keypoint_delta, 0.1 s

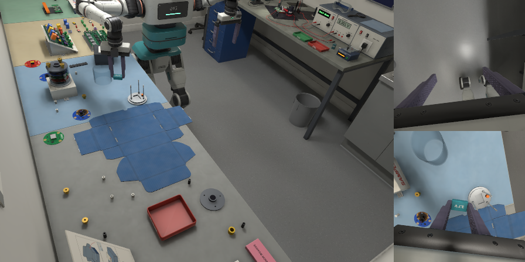R -305 801 1228, 0 100 0, 100 0 4, 43. L 241 713 1529, 0 100 0, -86 0 -51, 128. Base. Camera 948, 8 68 73, 99 -11 0

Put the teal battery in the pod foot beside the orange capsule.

R511498500510500510490500492 L500500500
